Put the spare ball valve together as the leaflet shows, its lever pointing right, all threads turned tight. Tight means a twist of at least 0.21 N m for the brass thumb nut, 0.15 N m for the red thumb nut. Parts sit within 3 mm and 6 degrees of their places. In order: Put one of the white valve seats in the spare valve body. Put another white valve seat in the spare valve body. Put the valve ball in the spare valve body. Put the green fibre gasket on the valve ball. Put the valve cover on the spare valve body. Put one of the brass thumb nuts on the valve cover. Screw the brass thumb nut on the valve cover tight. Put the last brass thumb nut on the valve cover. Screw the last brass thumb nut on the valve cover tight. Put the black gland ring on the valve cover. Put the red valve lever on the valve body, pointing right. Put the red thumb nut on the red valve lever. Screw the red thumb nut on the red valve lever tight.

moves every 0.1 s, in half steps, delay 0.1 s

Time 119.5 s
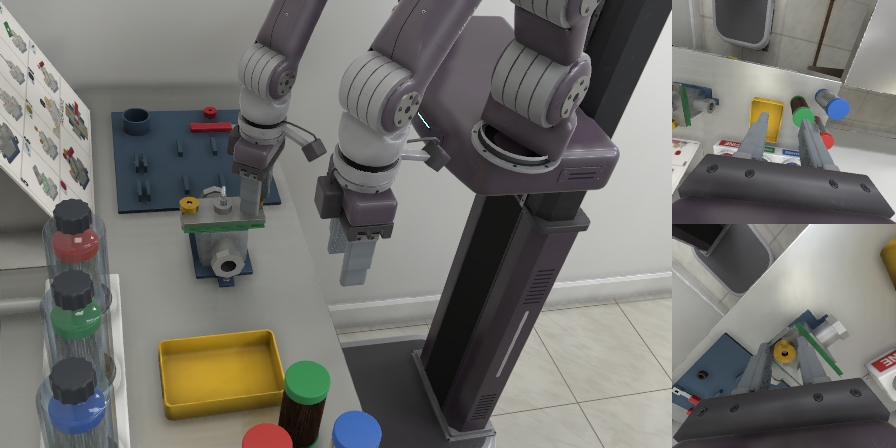C541 R496686473500600500504500400037e523574505 L525649402501600499526499403043e560542438

R502498502500382500500
R500498502500382500500
R500498502500382500500
R502498502500382500500
R502500502500382500500
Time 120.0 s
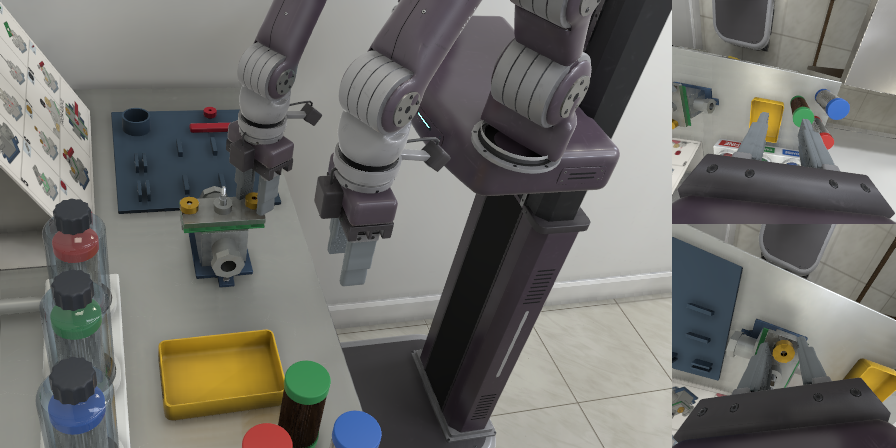C541 R495686473500600500586500449037e523574506 L525649402501600499526499403043e560542438

R502498502500380502500
R502498502500380502500
R502498504502382500500
R500498504502382500500
R500498502500382500500
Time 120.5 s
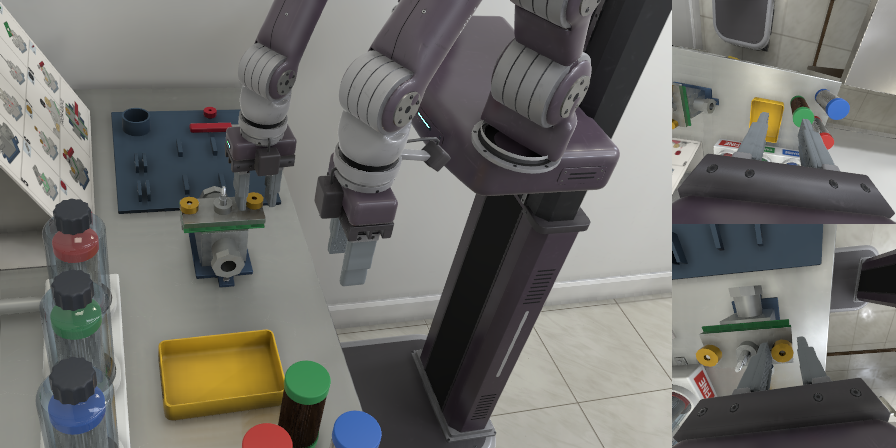C541 R495686473500600501578500563037e523574505 L525649402501600499526499403043e560542438

R502498502500382500500
R502498502500382500500
R502498502500380500500
R502500502500380500500
R502500502500382500500
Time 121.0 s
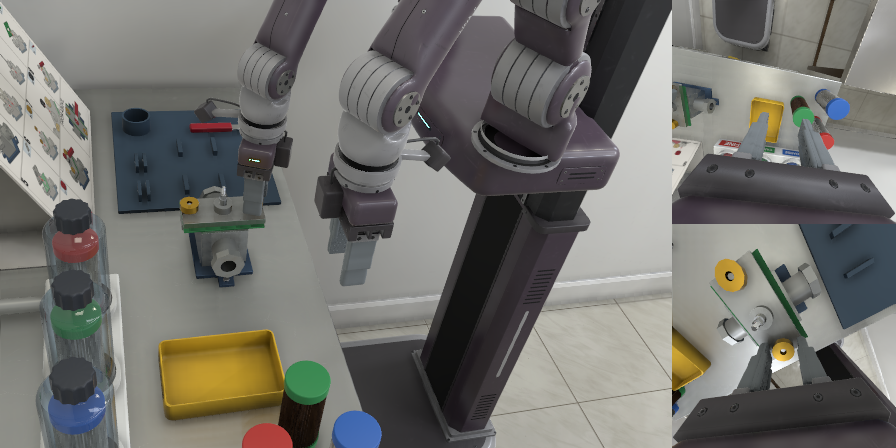C541 R496686473500600501478499598037e523574505 L525649402501600499526499403043e560542438

R500498502498390500500
R500498502498430500500
R502498504500482500463
R502498504500546500500
R502498502500594500500
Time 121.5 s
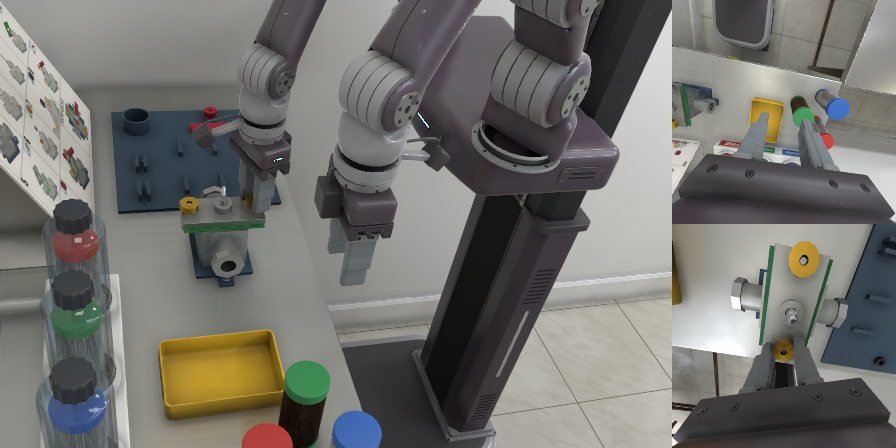C541 R495686473500600500461500592028e523574505 L525649402501600499526499403043e560542438

R502498502500616500500
R502498502500620500500
R502498504500620500500
R502498504500618500500
R502498504500618500500
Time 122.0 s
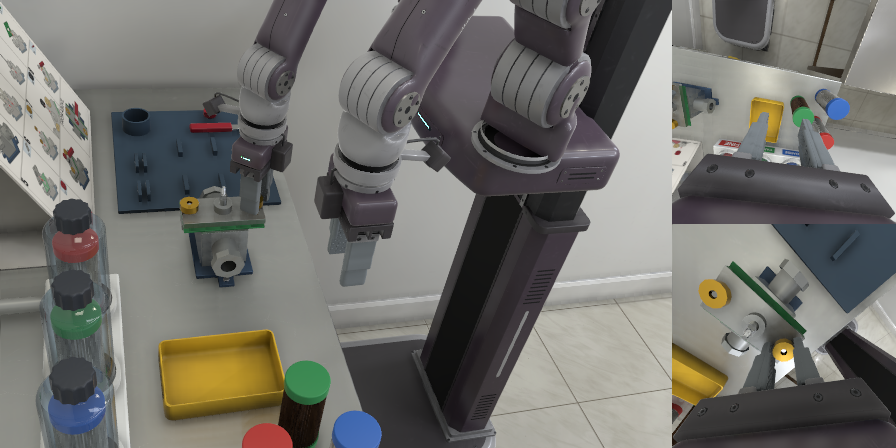C541 R495686472500600500556500583028e523574505 L525649402501600499526499403043e560542438

R502498504500620500500
R502498506500620500500
R502498506500618500500
R504498506500618500500
R504498504500620500500
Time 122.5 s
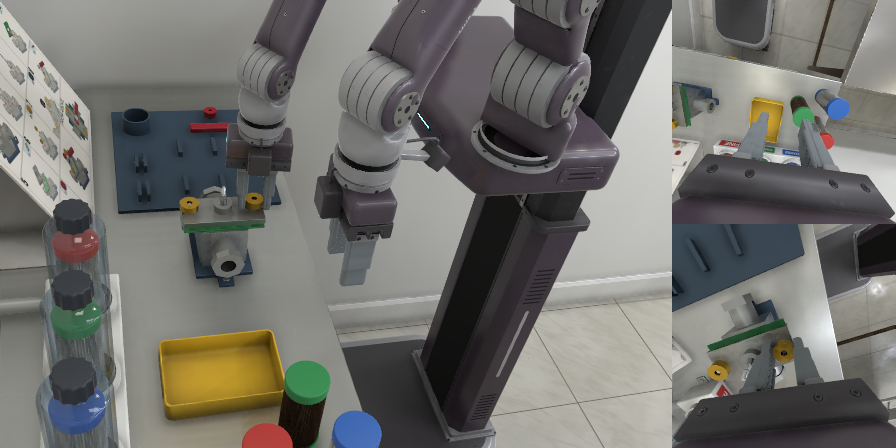C541 R495686472500600500599500486027e523574505 L525649402501600499526499403043e560542438

R504498504500620500500
R504498504500618500500
R504498504500618500500
R504498504498620500500
R504498504498620500500
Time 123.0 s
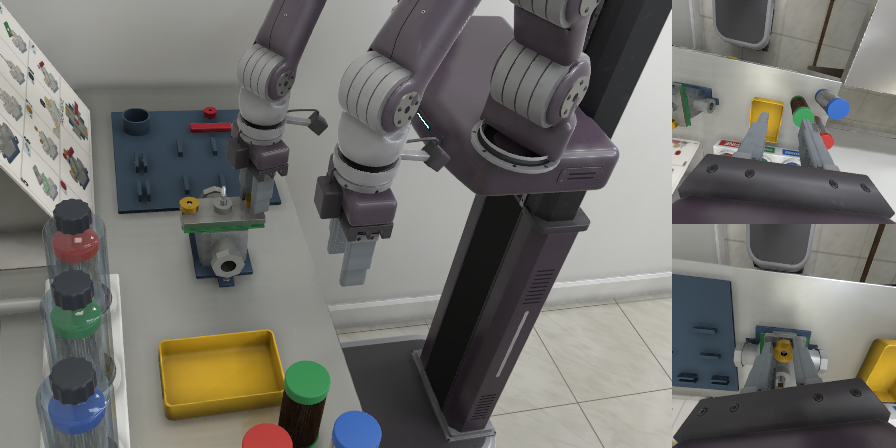C541 R495686472500600500532501405026e523574505 L525649402501600499526499403043e560542438

R504498504500618500500
R504498504500618500500
R504498504498618500500
R504498504498618500500
R504498504498620500500
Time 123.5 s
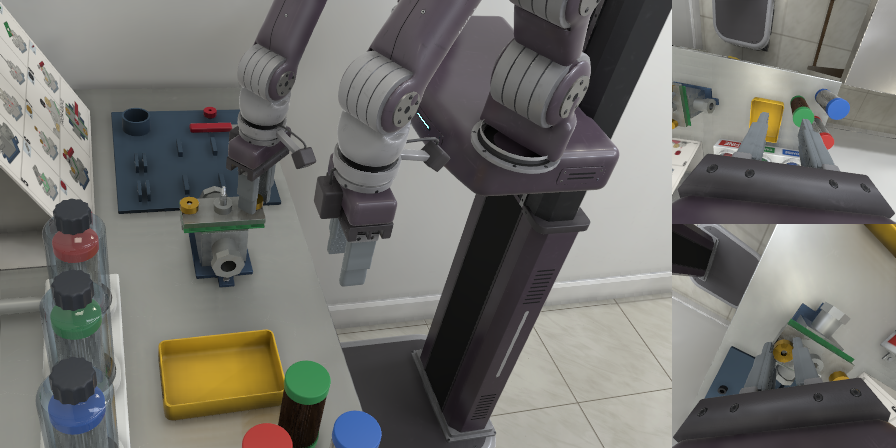C541 R495686472500600501429500429026e523574505 L525649402501600499526499403043e560542438

R504498504498620500500
R504498504498618500500
R504498504498618500500
R504498504500612500500
R504498504500570500500
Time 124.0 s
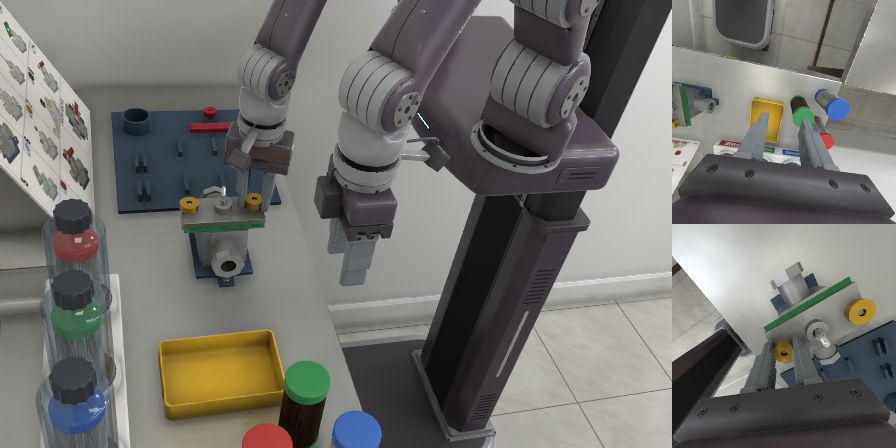C541 R495686472499600500407499536026e523574505 L525649402501600499526499403043e560542438

R504498504500526500500
hold
hold
R504498504500498500511
hold
